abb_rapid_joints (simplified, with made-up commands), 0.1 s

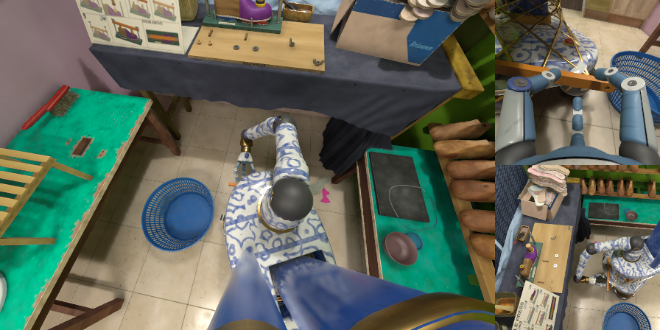R joints 25 104 38 67 158 -92 145, 296 79 297, -91 33 -27, 41 84 -36, 58, tips 0 -37 147, 32 19 147, -32 19 147. Torso joints 170. Base. Head -15 66. Camera -2 136 1171, 39 -10 -91, -26 -97 0
MoveAbsJ [25.4,103.9,37.6,67.1,158.2,-91.8,145.0], v10, fine, tool0;
g_MoveTo 58.4;
Set_thumb [0.0,-37.1,147.0];
Set_index [32.3,18.9,146.9];
Set_middle [-32.0,18.8,146.7];
Set_torso [169.8];
Set_base [0.0,0.0,0.0];
Set_head [-15.0,66.0];

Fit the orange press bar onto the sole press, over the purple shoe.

MoveAbsJ [26.4,99.5,40.3,75.7,150.0,-88.2,138.6], v400, fine, tool0;
Set_thumb [0.0,-37.2,147.0];
Set_index [32.7,19.4,146.7];
Set_middle [-32.8,19.2,147.1];
Set_base [0.1,0.0,0.0];
